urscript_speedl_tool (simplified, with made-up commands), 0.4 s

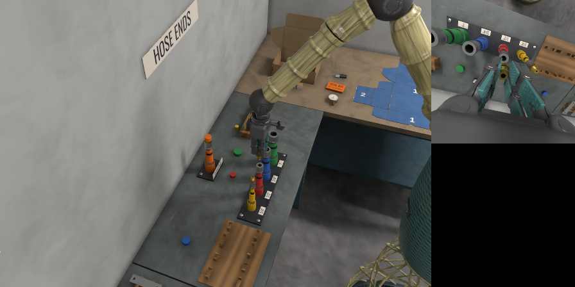R 120 1115 1038, 1 100 -1, -39 -1 -92, 17. Base. Camera 1388, -3 72 69, 100 4 0

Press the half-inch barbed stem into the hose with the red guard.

speedl(in_tool([0.011, 0.001, 0.072, 0.00, 0.00, 0.00]), a=5)
rq_move(255)
set_base([0.000, 0.000, 0.000])
